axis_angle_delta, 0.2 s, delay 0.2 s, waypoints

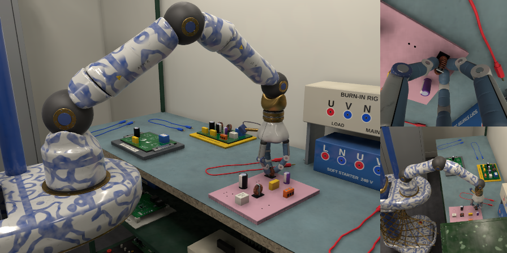R 600 -115 39, 0 0 -100, 100 9 0, 12, tips 0 -17 147, 11 7 147, -10 7 147. Base. Camera -96 -794 444, 50 82 -27, 85 -53 -3

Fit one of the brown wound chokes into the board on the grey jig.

position: 0.0 0.0 1.8; rotation: -0.19 -0.93 0.32 0.3; gripper: 1.6; thumb: 0.0 2.5 -1.4; index: -2.9 -1.7 -2.2; middle: 2.6 -1.7 -2.2
base: 0.0 0.0 0.0
